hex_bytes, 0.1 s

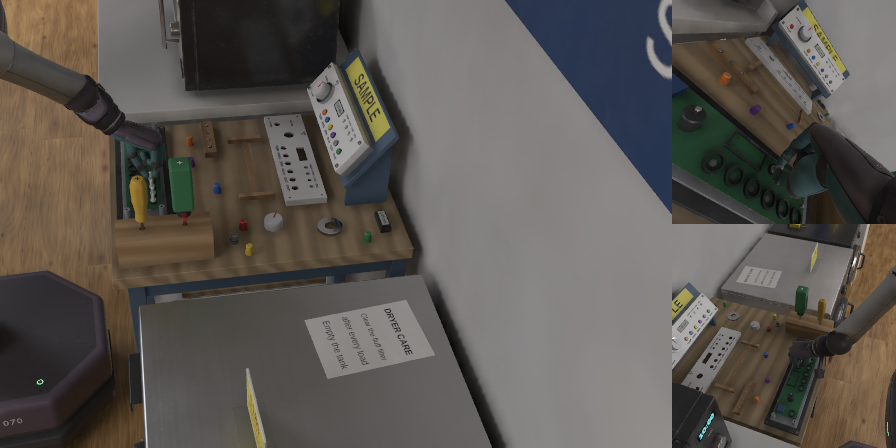R -346 1156 1502, 9 98 -17, 98 -6 21, 0, tips 16 37 124, 16 56 126, 7 44 71, -10 41 63, -22 40 57. Base. Camera 1209, 3 65 76, 100 -5 0

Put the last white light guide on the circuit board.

800800800800800800FFF800800800800800800800800800800800800800800800800800800
